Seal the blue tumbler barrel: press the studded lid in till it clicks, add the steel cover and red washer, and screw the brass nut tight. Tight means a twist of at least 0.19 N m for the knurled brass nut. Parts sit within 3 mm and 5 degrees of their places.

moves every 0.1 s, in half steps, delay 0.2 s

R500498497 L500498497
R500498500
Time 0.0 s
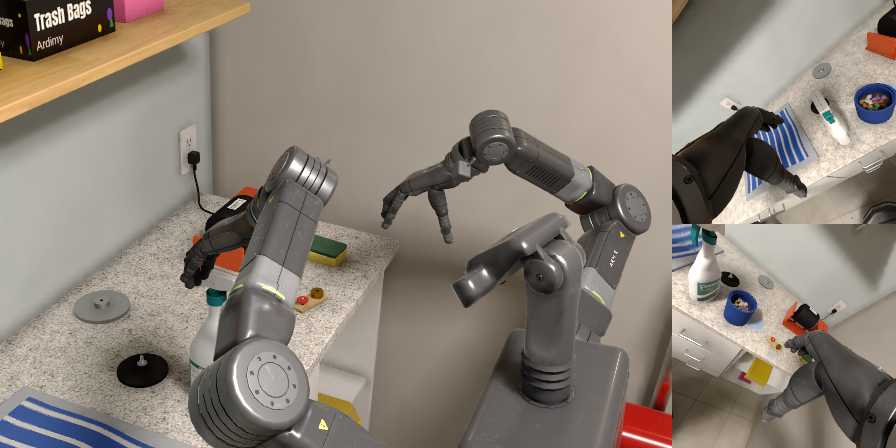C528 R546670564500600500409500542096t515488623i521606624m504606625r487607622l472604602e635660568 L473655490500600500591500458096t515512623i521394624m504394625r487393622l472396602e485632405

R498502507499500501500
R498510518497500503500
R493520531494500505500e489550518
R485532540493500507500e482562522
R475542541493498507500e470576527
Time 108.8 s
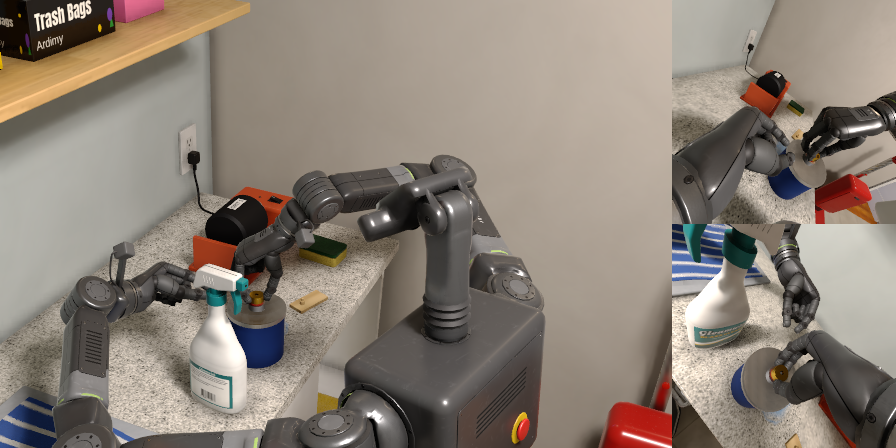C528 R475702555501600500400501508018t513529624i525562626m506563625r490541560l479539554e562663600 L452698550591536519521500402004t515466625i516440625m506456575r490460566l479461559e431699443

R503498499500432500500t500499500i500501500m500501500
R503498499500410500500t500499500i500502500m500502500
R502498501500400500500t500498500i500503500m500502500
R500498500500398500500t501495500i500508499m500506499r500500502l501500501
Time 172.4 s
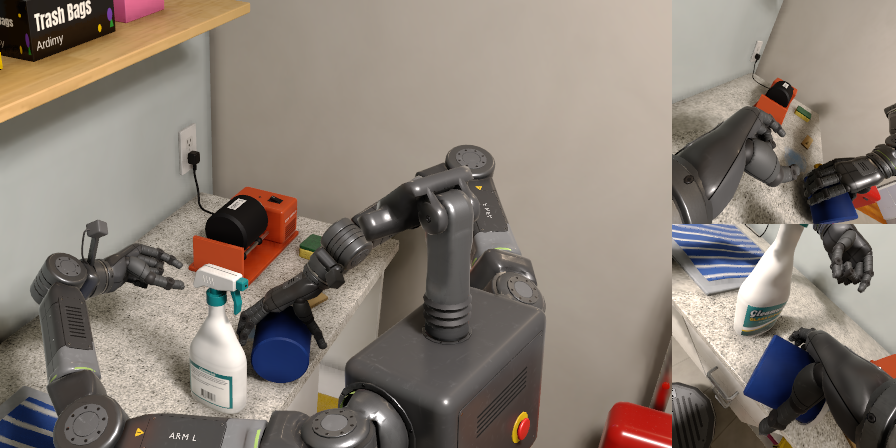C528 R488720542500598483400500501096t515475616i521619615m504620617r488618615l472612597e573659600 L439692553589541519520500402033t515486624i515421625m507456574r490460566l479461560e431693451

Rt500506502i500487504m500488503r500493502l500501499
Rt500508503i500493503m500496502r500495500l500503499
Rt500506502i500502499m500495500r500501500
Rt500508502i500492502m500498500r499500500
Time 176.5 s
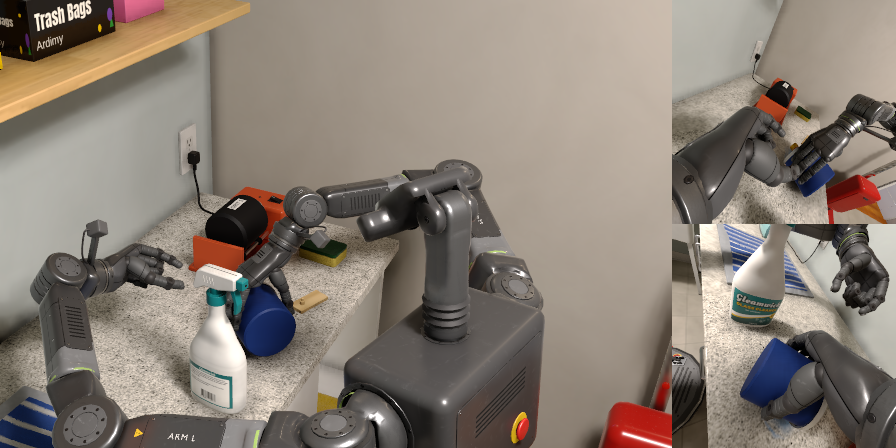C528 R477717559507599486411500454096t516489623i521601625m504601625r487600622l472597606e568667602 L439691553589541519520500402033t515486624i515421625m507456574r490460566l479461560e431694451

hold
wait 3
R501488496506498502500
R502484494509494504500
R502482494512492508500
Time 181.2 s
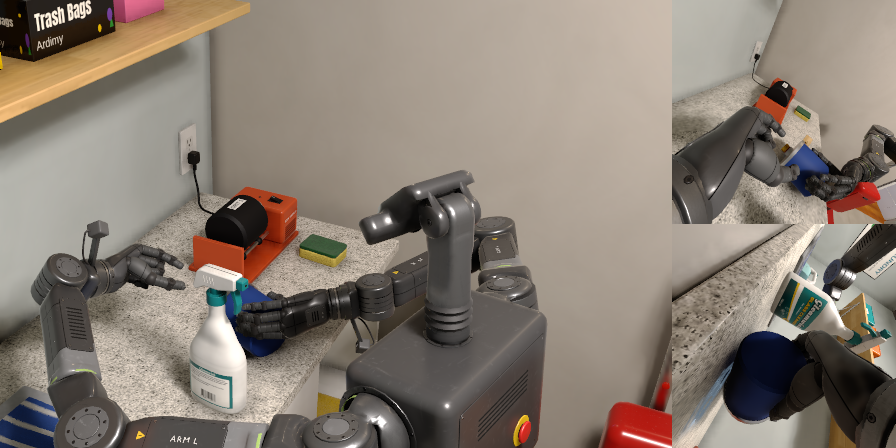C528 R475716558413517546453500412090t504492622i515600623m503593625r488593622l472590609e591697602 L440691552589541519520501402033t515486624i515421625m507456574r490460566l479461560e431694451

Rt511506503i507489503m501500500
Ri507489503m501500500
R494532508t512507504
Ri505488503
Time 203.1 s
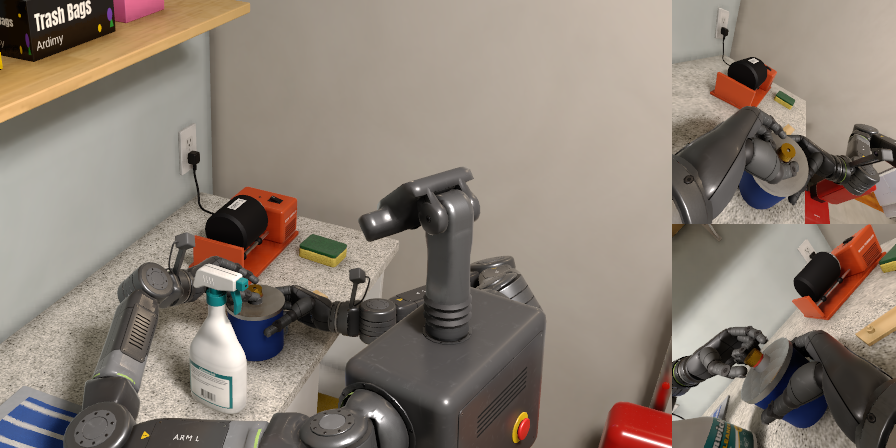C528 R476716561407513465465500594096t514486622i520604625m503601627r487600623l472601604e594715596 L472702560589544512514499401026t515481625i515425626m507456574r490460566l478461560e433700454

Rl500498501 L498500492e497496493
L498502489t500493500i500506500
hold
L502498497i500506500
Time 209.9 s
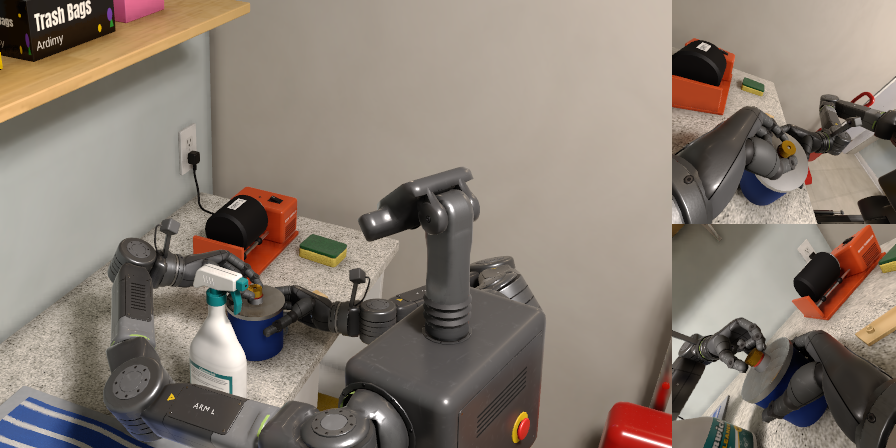C528 R476716561407513465465500594096t514488623i520604625m503602626r487601623l473596606e594715596 L472703560586544473470500405014t517473625i516433626m507455563r490458556l478458551e441697476

Lt498508499i499490499m500502507r500503504l501502506
Lt499504500i499497500m500500506r500501506l500501504
Lm499499504l500500502
Li500502500l500500502
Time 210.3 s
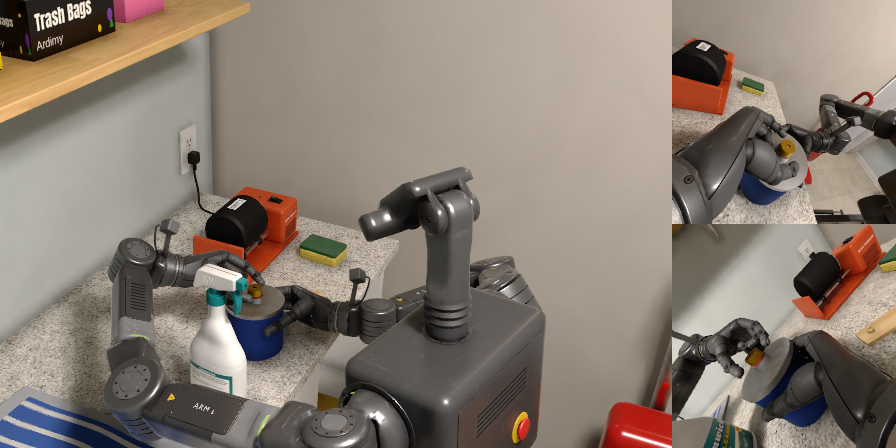C528 R476716561407513465465500594096t514488623i520604625m503602627r487601623l473596606e594715596 L472703560586544473470500405029t516483624i516421625m507457569r490460560l478460554e441697476

Lt500499500m500500502r500500502
hold
Lr500500501l501500501
Ll501500501
hold
Ll500500501
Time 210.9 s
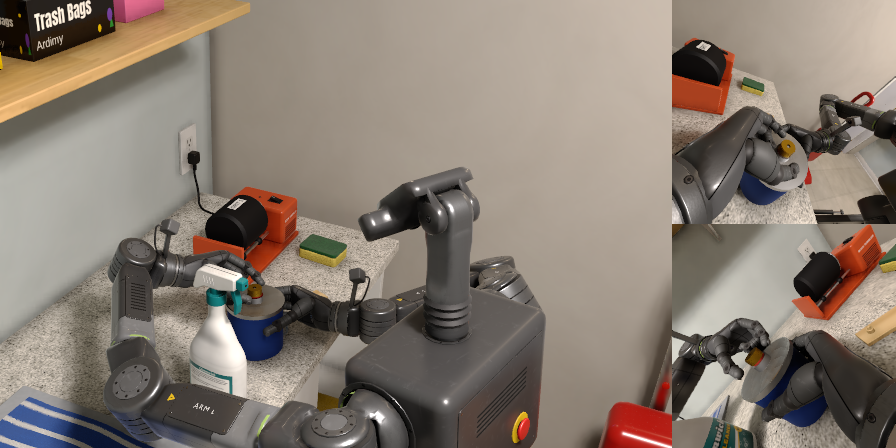C528 R476716561407513465465500594096t514488623i520604625m503602627r487601623l473596606e594715596 L472703560586544473470500405029t515484624i515423625m506457574r490460566l479461559e441697476

L499496497
L497490498500498500500
L488482499500494500500
L480472501500490500500
R499500497t502515504i501494502m501494501r500498500l500501500e503510495 L466468497500486500500e487480484
Rt500499500i501500500m500499500r500499500l500501500 L452466489501480498500e481480471
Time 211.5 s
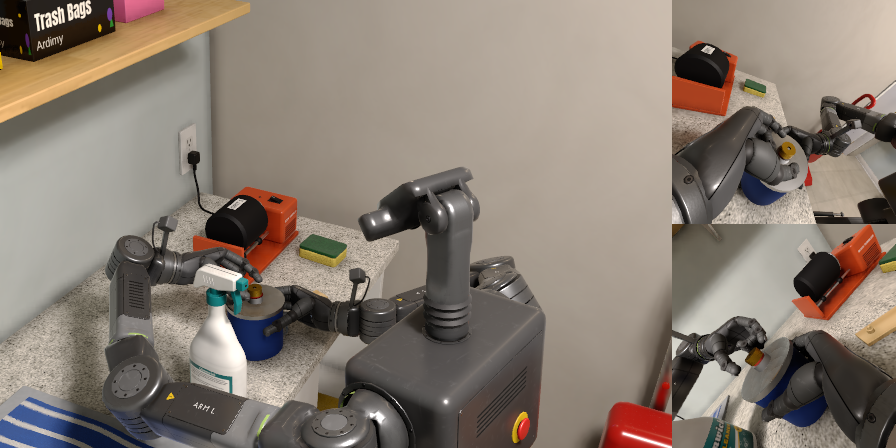C528 R476716561407513465465500594096t514488623i520604625m503602627r487601623l473596606e594715596 L471701560587543475473500404029t515484624i515423625m506457574r490460566l478461559e441696476

Ri500501500m500501500r500501500 L434470480501476498500
Rt501500499i499502499m499502499r500502499l500501499 L420474473499472497500
Rt502500500i500502499m500503499r500503499l500503499 L418480472499472497500
Rt501498499i500503499m500503499r500503498l500504498 L426480475499474497500
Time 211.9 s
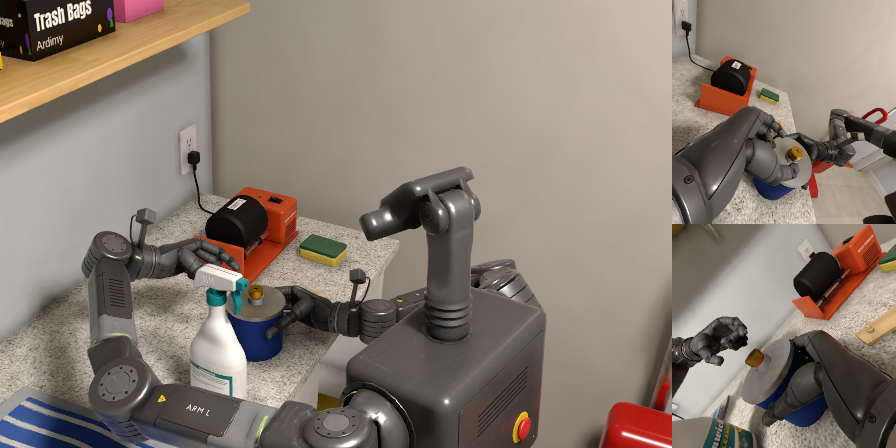C528 R476717561407513465465500594096t512485622i520605624m503603626r487602623l473596606e594716595 L459694559590543488487500401029t515484624i515423625m506457574r490460566l478461559e438693470

R501500498t501493496i501509495m501510495r500510495l499511494 L438484478501478498500
Rt502488492i501512492m501512492r500515492l500515490 L450484481501482498500
Rt502484489i501515489m501514490r501515491l498522482 L464488486500488500500
Rt498490493i501513490m501512491l498516486 L478492490500492500500
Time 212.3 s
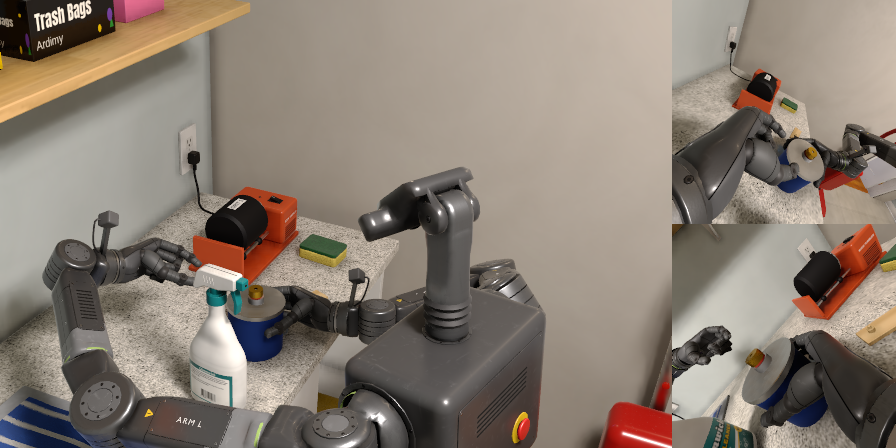C528 R476717561407513465465500594096t515481620i520611622m503610623r487609619l473604602e594716595 L445691555591541504505500400029t515484624i515423625m506457574r490460566l478461559e434692461

Rt499495496m500510493r500509493 L487496494
Rt500497497i500503497m500506496r500507495
L501496498
L502496497500500500500
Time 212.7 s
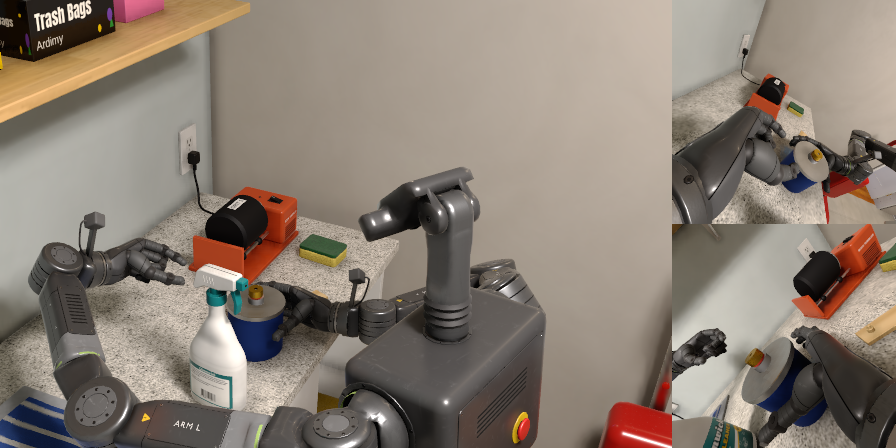C528 R476717561407514465465500594096t514468611i521626611m504624613r488622611l470622587e594716595 L440690553591541509510500400029t515484624i515423625m506457574r490460566l478461559e433692458

hold
L501498498
hold
hold
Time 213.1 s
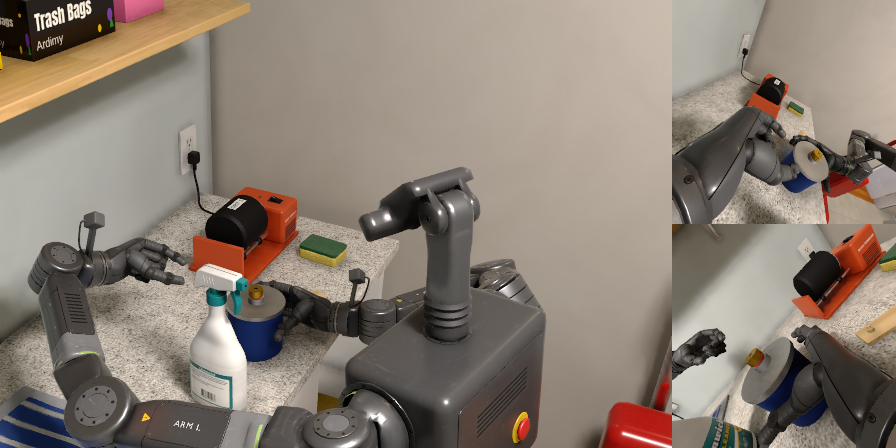C528 R476717561407514465465500594096t514467609i521626610m504627611r488627608l470623587e594716595 L440690553591541509510500400029t515484624i515423625m506457574r490460566l478461559e433692458

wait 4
R502496497
hold
hold
hold
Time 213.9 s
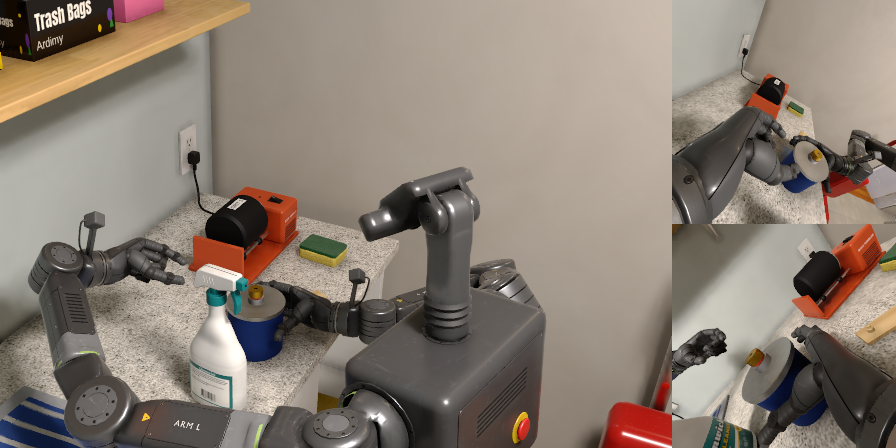C528 R476717561407514465465500594096t514467609i521626610m504627611r488627608l470623587e594716595 L440690554591541509510500400029t515484624i515423625m506457574r490460566l478461559e433692458

R501492498
R503486499e504504498
R504474501e506504499
R507462500e506504499
R507446500e500502500
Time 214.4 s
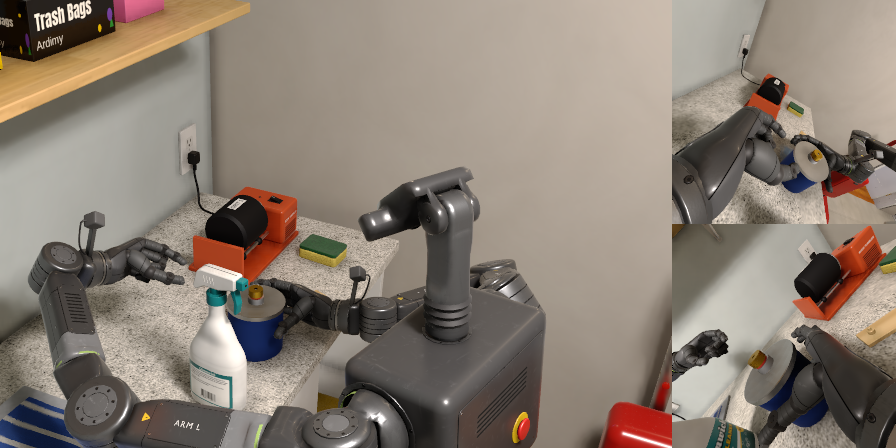C528 R476715561407514465465500594096t514467609i521626610m504627611r488627608l470623587e594716595 L440690554591541509510500400029t515484624i515423625m506457574r490460566l478461559e433692458

R506434499e492500502
R503418499e481484511
R501408506e477464521
R507410526e502444523 Le498494499
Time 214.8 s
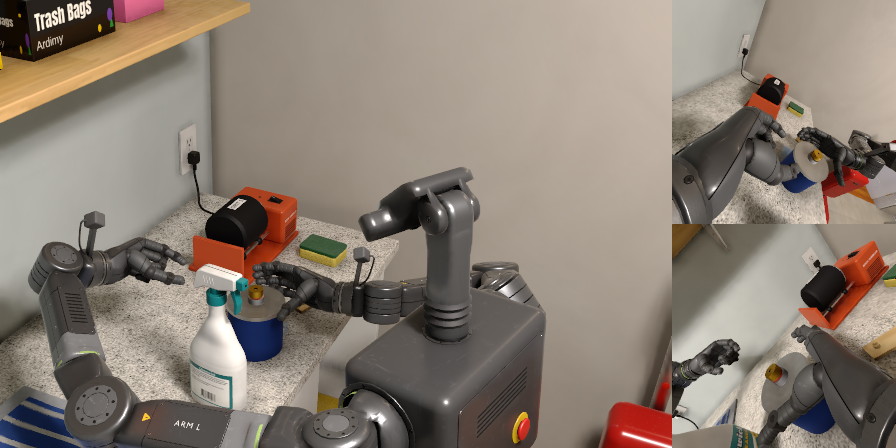C528 R477704561407514465465501594096t514467609i521626610m504627611r488627608l470623587e594717595 L440690554591541509510500400029t515484624i515423625m506457574r490460566l478461559e433692458

R512420551e530430520
R518434567e553436511
R516450566e551450503
R513464557e544462498
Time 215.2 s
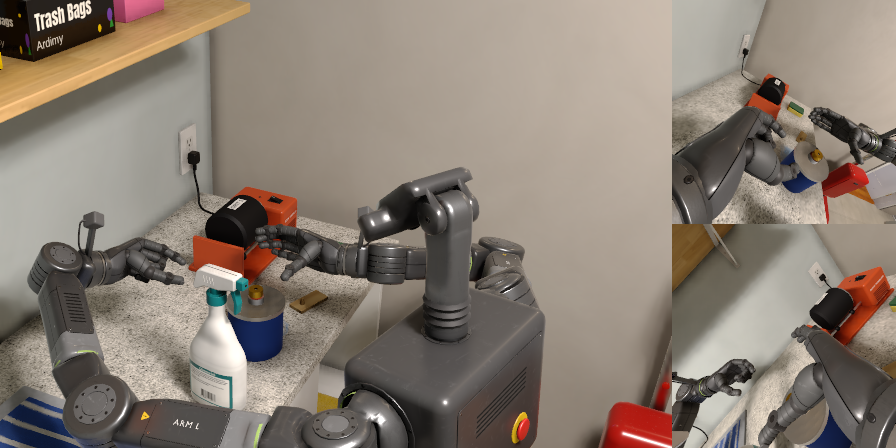C528 R479687569407514465465500594096t514467609i521626610m504627611r488627608l470623587e594706599 L440690553591541509510500400029t515484624i515423625m506457574r490460566l478461559e433691458

R509472544
R507482529
R505488518
hold
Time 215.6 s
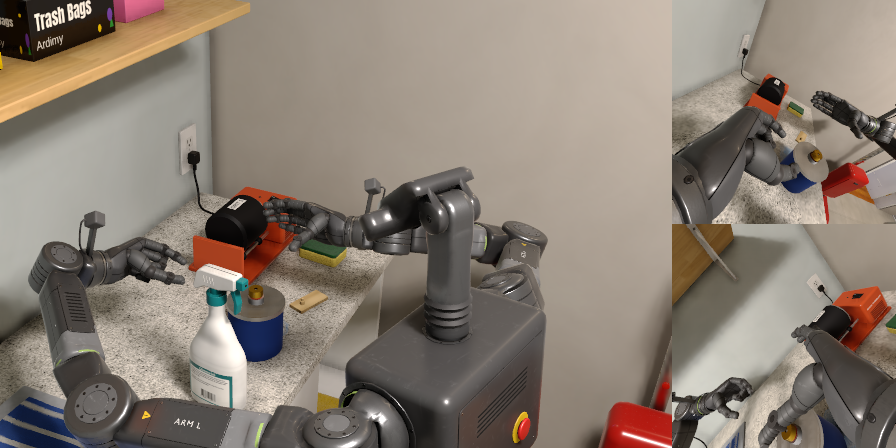C528 R481680580407514465464500593096t514467609i521626610m504627611r488627608l470623587e603698599 L440690554591541509510500400029t515484624i515423625m506457574r490460566l478461559e433691458

R502496501
hold
hold
hold
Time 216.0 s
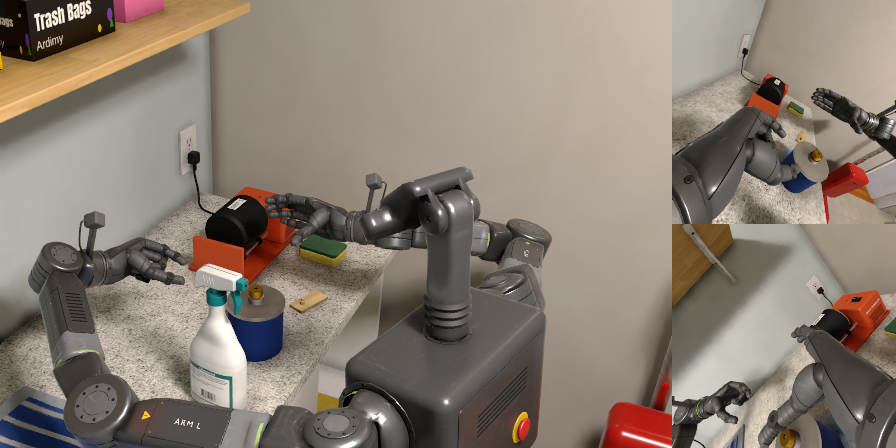C528 R482679582407514465465500593096t514467609i521626610m504627611r488627608l470623587e605696599 L440690554591541509510500400029t515484624i515423625m506457574r490460566l478461559e433691458

hold
hold
hold
hold
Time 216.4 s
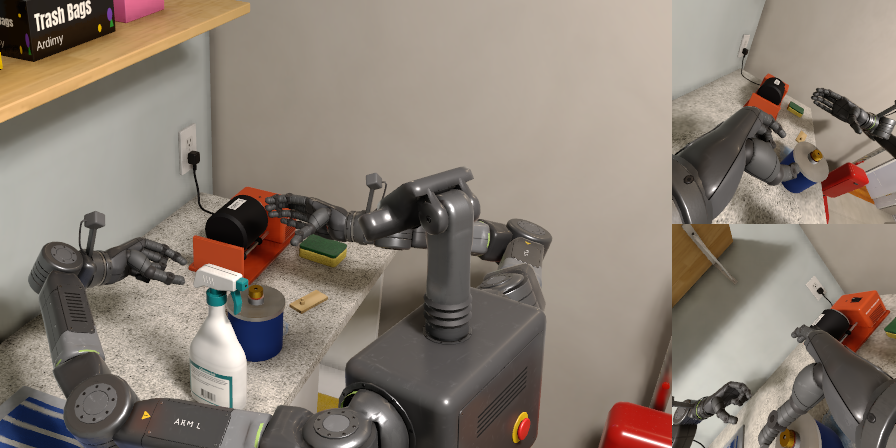C528 R482679582407514465465500594096t514467609i521626610m504627611r488627608l470623587e605696599 L440690554591541509510500400029t515484624i515423625m506457574r490460566l478461559e433691458

hold
hold
hold
hold
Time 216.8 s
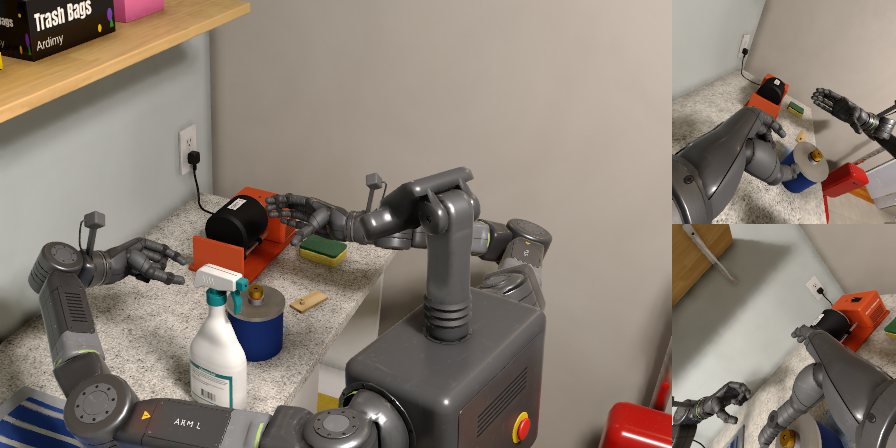C528 R482679582407514465465500594096t514467609i521626610m504627611r488627608l470623587e605696599 L440690554591541509510500400029t515484624i515423625m506457574r490460566l478461559e433691458

done
